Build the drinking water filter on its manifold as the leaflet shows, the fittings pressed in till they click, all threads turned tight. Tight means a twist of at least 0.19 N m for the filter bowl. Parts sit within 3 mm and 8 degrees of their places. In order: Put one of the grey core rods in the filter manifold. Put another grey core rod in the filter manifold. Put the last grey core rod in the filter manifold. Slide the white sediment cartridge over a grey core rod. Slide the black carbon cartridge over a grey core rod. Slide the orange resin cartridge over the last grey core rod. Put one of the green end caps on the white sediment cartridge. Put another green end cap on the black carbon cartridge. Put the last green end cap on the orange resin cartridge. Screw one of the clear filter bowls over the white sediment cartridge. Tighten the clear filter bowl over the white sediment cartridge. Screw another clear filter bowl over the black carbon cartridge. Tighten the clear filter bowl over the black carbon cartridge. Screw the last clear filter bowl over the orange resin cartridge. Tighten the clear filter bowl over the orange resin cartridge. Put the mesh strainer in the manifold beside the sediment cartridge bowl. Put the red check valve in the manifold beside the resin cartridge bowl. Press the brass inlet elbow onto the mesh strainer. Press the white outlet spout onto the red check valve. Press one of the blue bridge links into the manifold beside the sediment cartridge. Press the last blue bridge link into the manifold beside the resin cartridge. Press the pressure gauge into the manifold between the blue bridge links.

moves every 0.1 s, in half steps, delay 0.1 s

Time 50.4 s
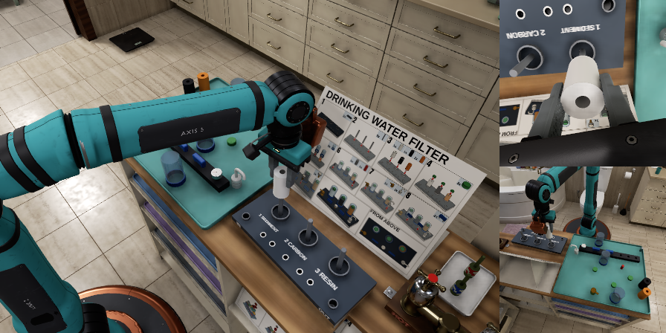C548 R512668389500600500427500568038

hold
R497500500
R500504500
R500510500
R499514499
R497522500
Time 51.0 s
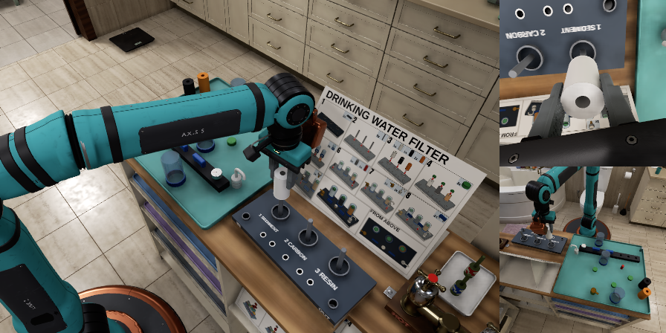C548 R512669389500600500427500568038

R497530500
R497542500
R497554500
R497564500
R497568500
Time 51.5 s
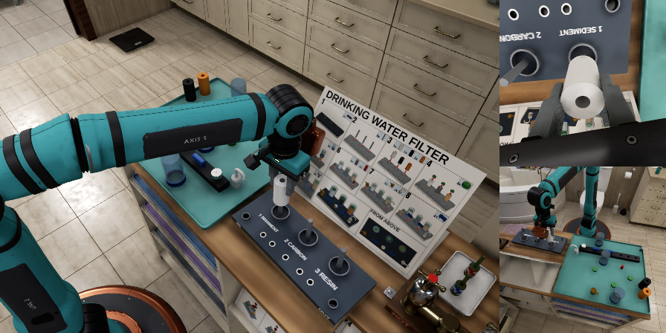C548 R512676389500600500427500568038

R497568500
R497566500
R497556500
R497542500
R499524499
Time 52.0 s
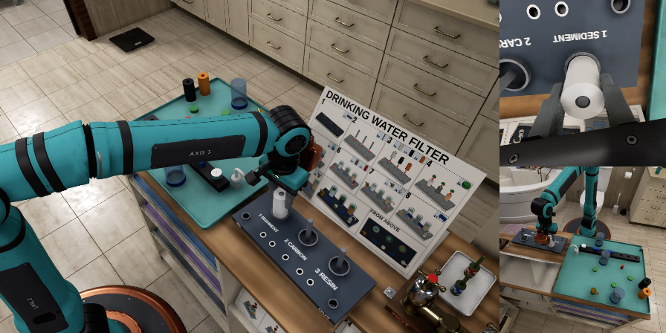C548 R512689389500600500427500568038

hold
hold
hold
R497498500
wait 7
R497498500500500500518
hold
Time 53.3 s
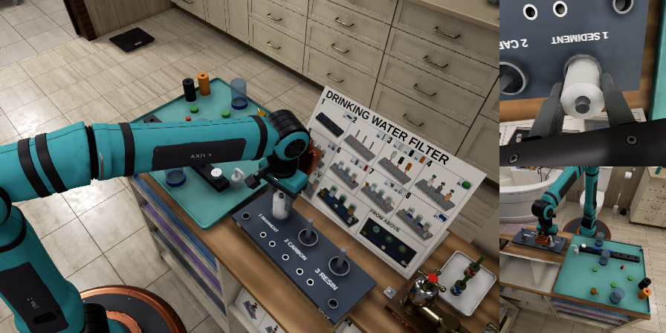C548 R512691389500600500427500568038

hold
hold
R499490499
R499470499
R497446500
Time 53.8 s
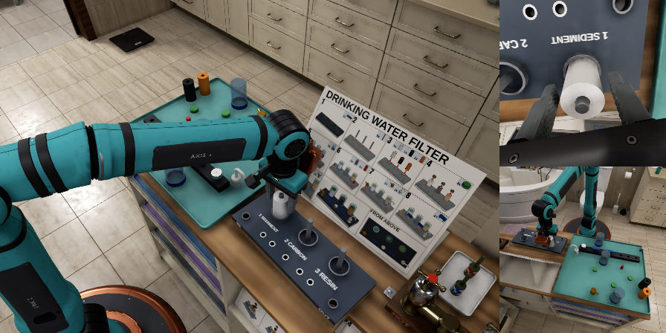C548 R512690389500600500427500568056

R494426505
R488418517
R474424543
R458436572
R441454601
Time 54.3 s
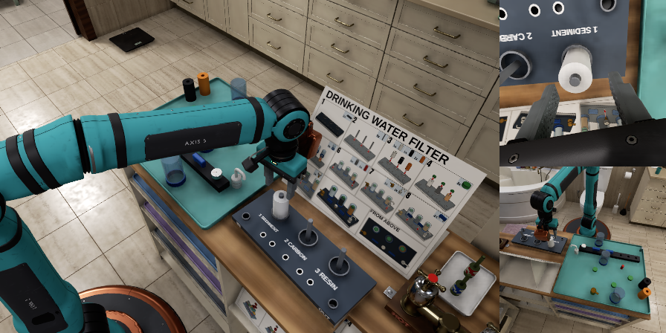C548 R510678392500600500427500568056

R431472622
R425488633
R422498639
R420504640
R420506640
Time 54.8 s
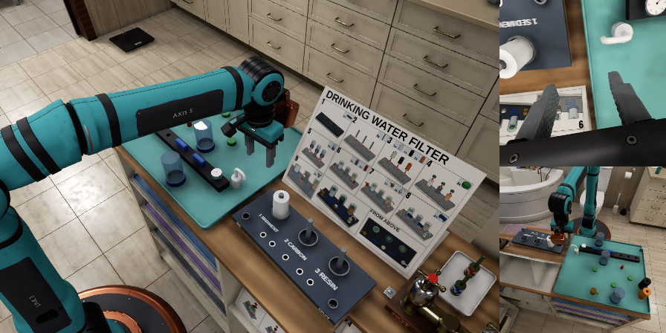C548 R498674415500600499427501568056

R421508642
R421508642
R421508642
R420508640
R421510642
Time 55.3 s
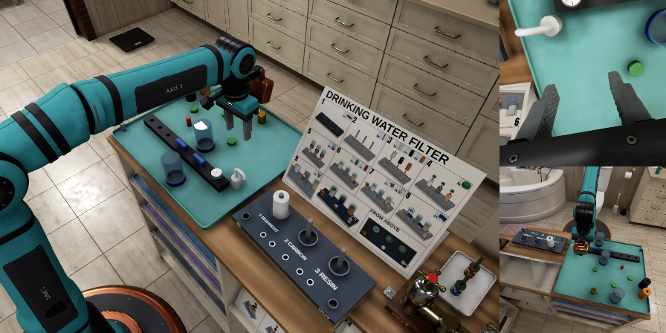C548 R484675441500600499427501568056

R420508643
R421510642
R421510642
R421510642
R421508642
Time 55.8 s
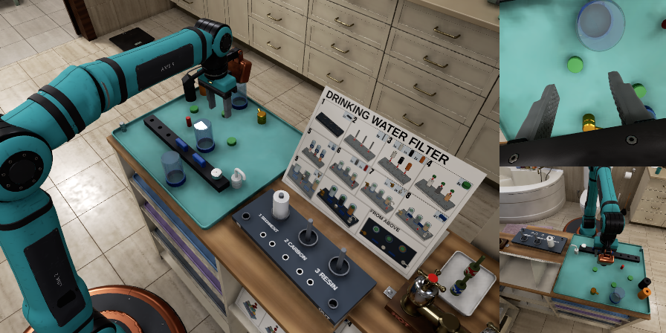C548 R470677467500600499427501568056

R421510642
R421508642
R423508640
R423510640
R422512639
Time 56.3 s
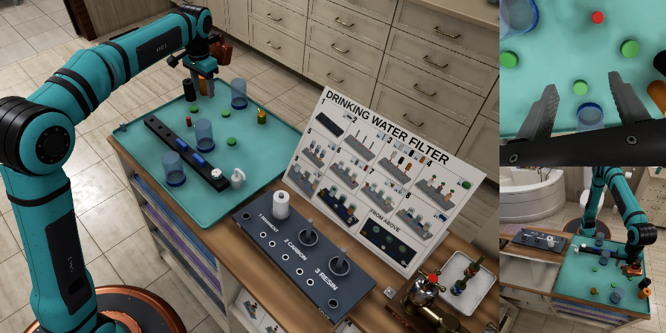C548 R455679494500600499427501568056

R423514637
R425520633
R432526621
R447532596
R462534565
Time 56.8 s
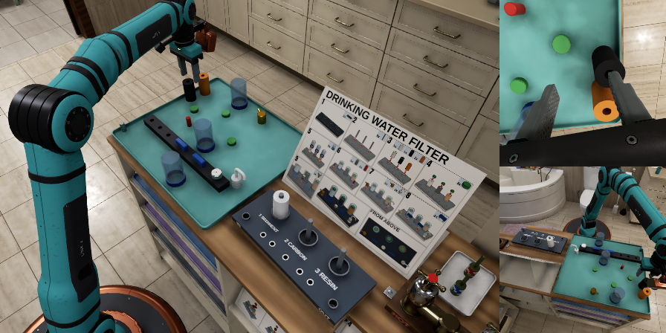C548 R441683519500600499427501568056

R480524535
hold
hold
hold
hold
hold
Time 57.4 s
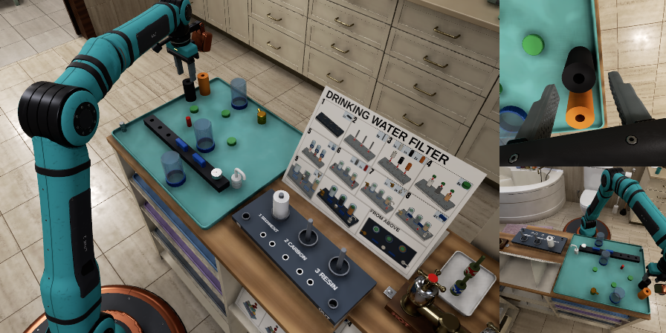C548 R438687525500600500427500568056

hold
R502498496
R503498494
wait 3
R501500499
R500512497
R502528496
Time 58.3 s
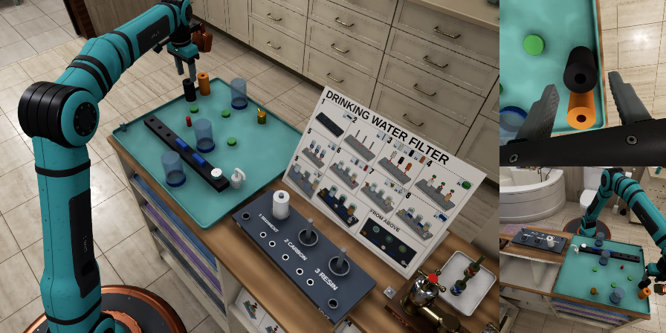C548 R438687525500600500427500568056

R500544494
R502552493
R502548493
R502540493
R500526494
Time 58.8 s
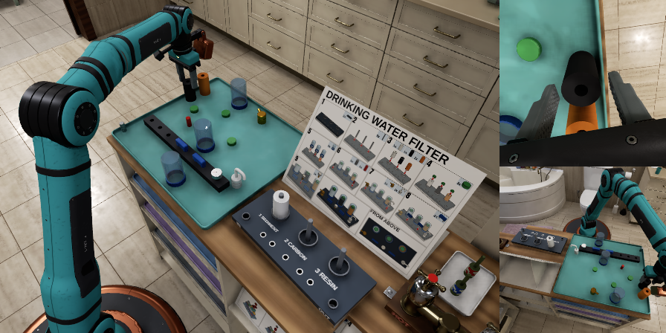C548 R438695525500600500427500568056

hold
hold
hold
hold
R501496499500502500460
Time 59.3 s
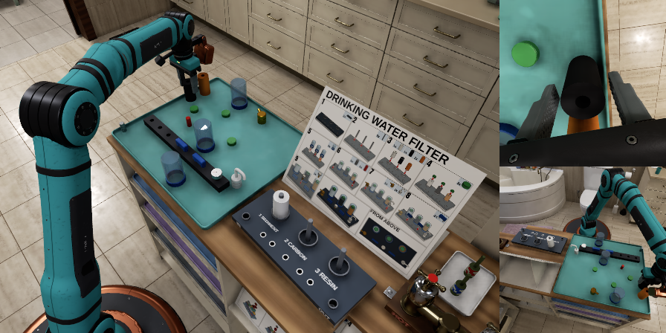C548 R438698524500600500427500568056

R501496499500502500460
R501496499500500500460
R500498497500500500462
R500494497
R503478492
R510460485
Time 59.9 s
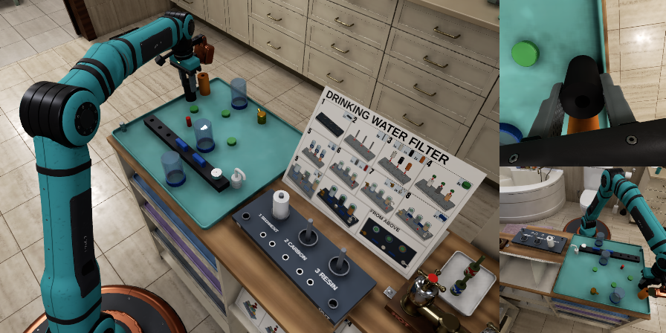C548 R438698524500600500427500569038

R529444461
R551440435
R572444410
R588450392
R595460383
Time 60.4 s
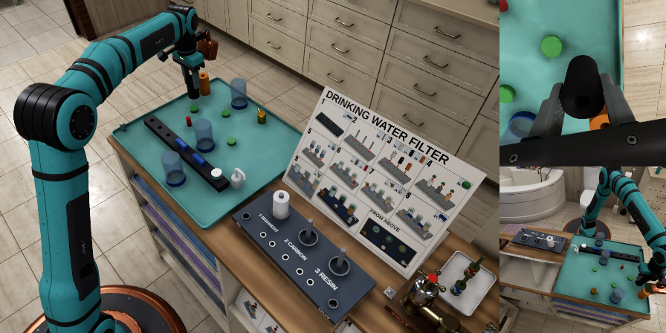C548 R444690517500600500427500569038

R598464377
R597468375
R596470374
R594470373
R593470371
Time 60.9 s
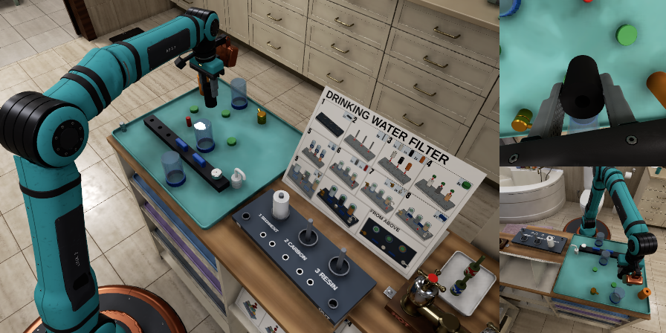C548 R462684495500600500427500569038

R592470370
R590470368
R587470368
R586470367
R582470365
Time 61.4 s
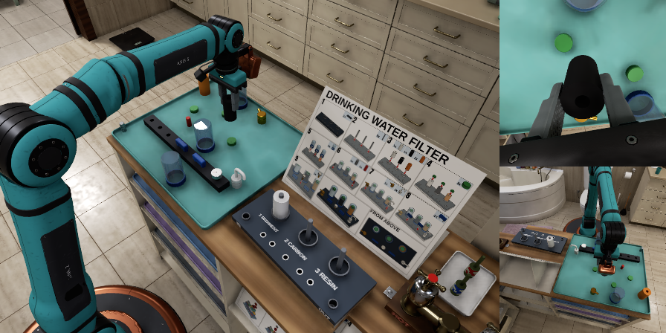C548 R479679472500600500427500569038

R580470364
R579470362
R576470362
R575470361
R571470359
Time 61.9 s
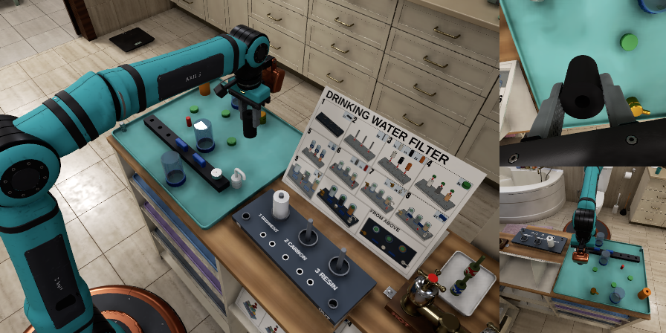C548 R494674447500600500427500569038

R569470358
R566470358
R565472356
R562470356
R559470353
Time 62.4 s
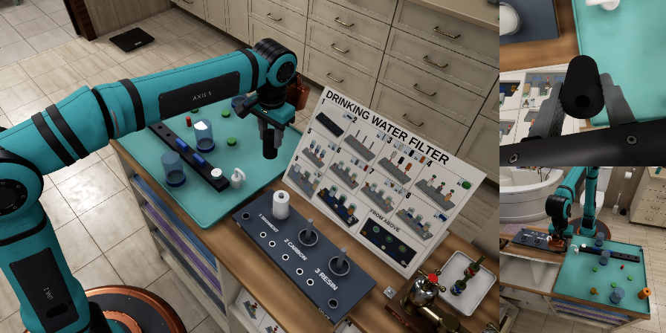C548 R508669421500600500427500569038

R557470353
R557472353
R554474353
R554478353
R551484356
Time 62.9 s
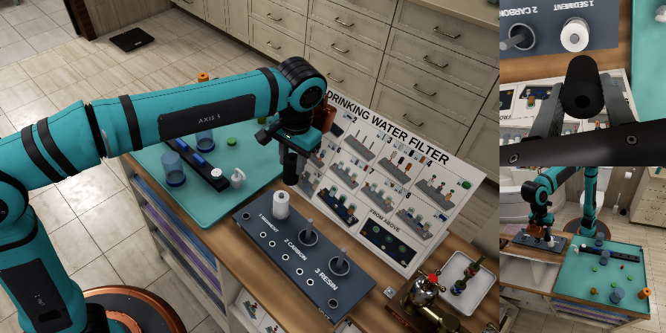C548 R519664394500600500427500569038

R543496374
R536508398
R522524433
R512534464
R503530483
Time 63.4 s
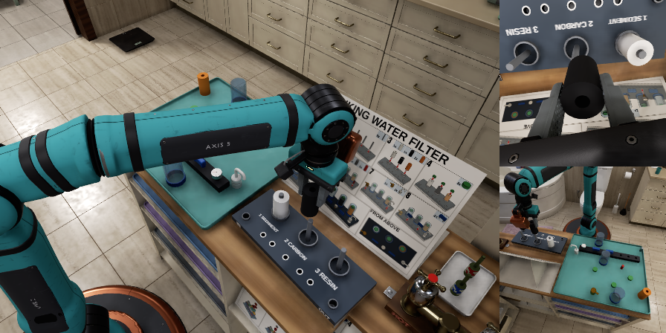C548 R527664371500600500427500569038

hold
hold
hold
hold
hold
hold
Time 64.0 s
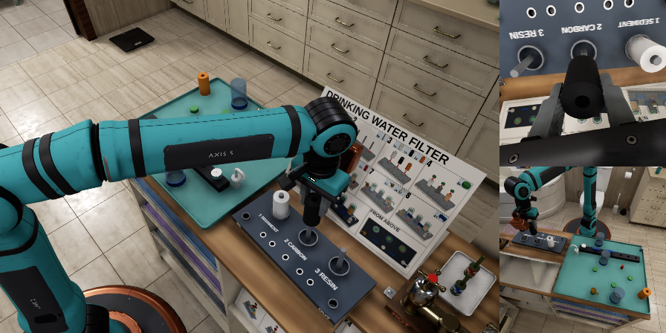C548 R528668369500600500427500569038

R496498501
R494498503
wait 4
R497498500
R499502499
R499508499
R499514499
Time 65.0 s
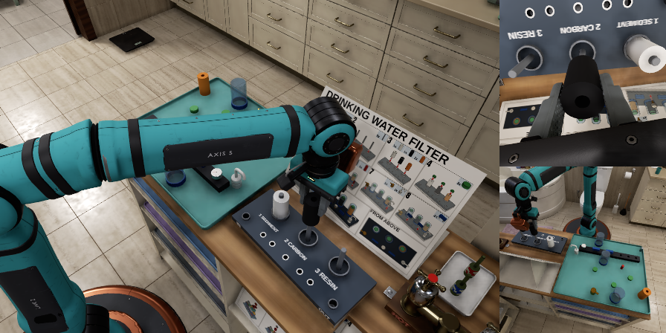C548 R528668370500600500427500569038

R497520500
R497528500
R497540500
R497552500
R497562500
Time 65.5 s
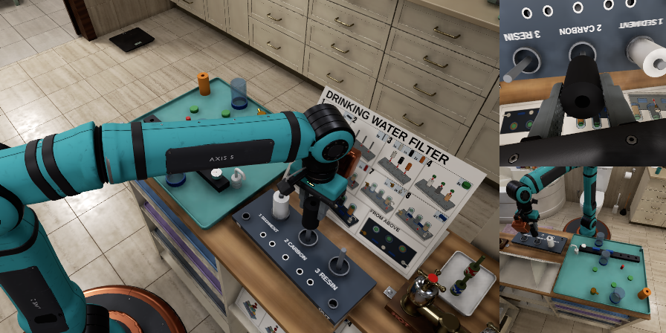C548 R528673370500600500427500569038

R497566500
R497568500
R497566500501500499500
R497554500
R499540499
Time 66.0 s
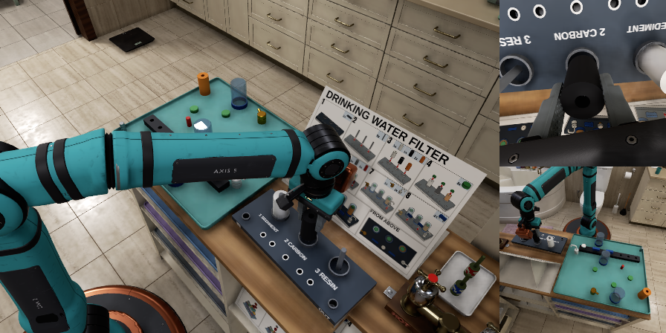C548 R528685370500600500427500569038

R499524499
hold
R497502500
hold
hold
R497496500
